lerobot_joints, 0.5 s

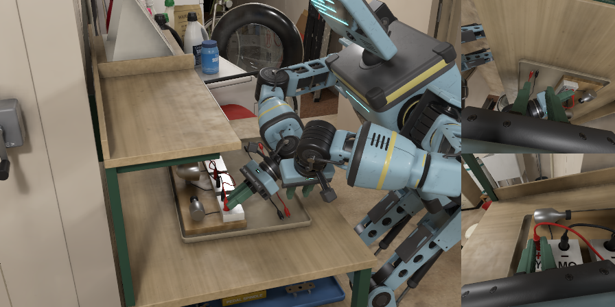R joints 122 -14 -104 78 32 -73 -84, 593 193 63, 85 18 -50, 22 -98 2, 10. L joints 148 75 -105 106 126 -82 -59, 457 329 156, 0 -51 -86, 100 0 0, 28. Torso joints 348. Base. Camera 803 1339 814, -16 -87 -46, -98 20 -2
{"right_j1.pos": 122.3, "right_j2.pos": -13.9, "right_j3.pos": -104.3, "right_j4.pos": 77.5, "right_j5.pos": 31.9, "right_j6.pos": -73.5, "right_j7.pos": -84.2, "right_grip.pos": 9, "left_j1.pos": 148.3, "left_j2.pos": 74.6, "left_j3.pos": -105.4, "left_j4.pos": 105.8, "left_j5.pos": 125.7, "left_j6.pos": -82.4, "left_j7.pos": -58.8, "left_grip.pos": 25, "t1.pos": 348.4, "forward.pos": 0.0, "left.pos": 0.0, "turn_left.pos": 0.0}

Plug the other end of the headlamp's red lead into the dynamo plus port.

{"right_j1.pos": 122.5, "right_j2.pos": -13.4, "right_j3.pos": -104.0, "right_j4.pos": 78.1, "right_j5.pos": 31.9, "right_j6.pos": -72.9, "right_j7.pos": -84.2, "right_grip.pos": 25, "left_j1.pos": 148.2, "left_j2.pos": 74.6, "left_j3.pos": -105.5, "left_j4.pos": 105.8, "left_j5.pos": 125.6, "left_j6.pos": -82.4, "left_j7.pos": -58.9, "left_grip.pos": 25, "t1.pos": 348.6, "forward.pos": -0.2, "left.pos": -0.1, "turn_left.pos": 0.0}
